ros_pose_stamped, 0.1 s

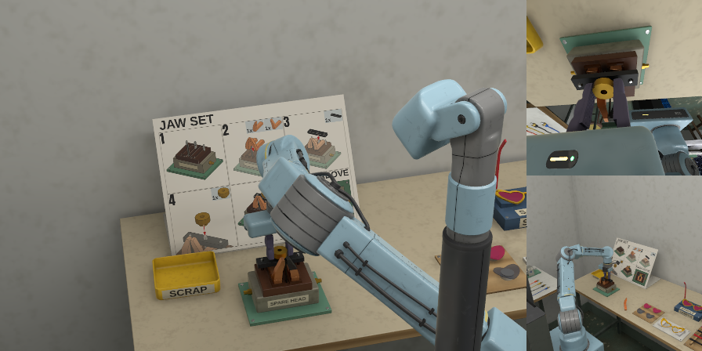R 572 254 923, -1 0 -100, 11 -99 0, 27. Base. Camera -777 531 1877, 85 -15 -50, -20 -98 -4
pose: {position: {x: 0.5722, y: 0.2537, z: 0.9228}, orientation: {x: -0.999, y: -0.054, z: 0.004, w: 0.002}}
gripper: {position: 0.0268}
base: {forward: 0.0000, left: 0.0000, turn_left: 0.000}

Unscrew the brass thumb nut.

pose: {position: {x: 0.5781, y: 0.2550, z: 0.9228}, orientation: {x: -0.957, y: -0.290, z: 0.006, w: 0.005}}
gripper: {position: 0.0000}
